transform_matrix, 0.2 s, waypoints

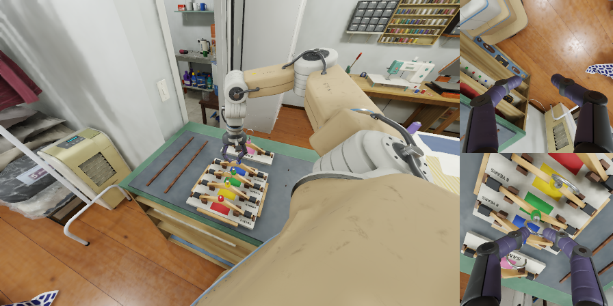R 366 -421 182, 0 0 -100, 67 75 0, 17, tips 0 -17 147, 0 17 147. L 374 249 228, -1 0 -100, 39 92 0, 41, tips 0 29 146, 0 -29 146. Base. Head -48 43. Camera 71 -63 650, 49 -55 -68, -75 -67 0
right matrix: -0.746 0.666 -0.003 0.366 0.666 0.746 0.003 -0.421 0.005 0.000 -1.000 0.182; gripper: 0.017; thumb: 0.000 -0.017 0.147; index: 0.000 0.017 0.147
left matrix: -0.919 0.395 -0.005 0.374 0.395 0.919 0.004 0.249 0.006 0.001 -1.000 0.228; gripper: 0.041; thumb: 0.000 0.029 0.146; index: 0.000 -0.029 0.146
base: 0.000 0.000 0.000
head: -0.842 0.749

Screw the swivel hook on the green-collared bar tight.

right matrix: -0.722 0.692 -0.004 0.365 0.692 0.722 0.004 -0.421 0.006 0.000 -1.000 0.180; gripper: 0.002; thumb: 0.000 -0.012 0.145; index: 0.000 0.011 0.146
left matrix: -0.919 0.395 -0.005 0.375 0.395 0.919 0.004 0.249 0.006 0.002 -1.000 0.228
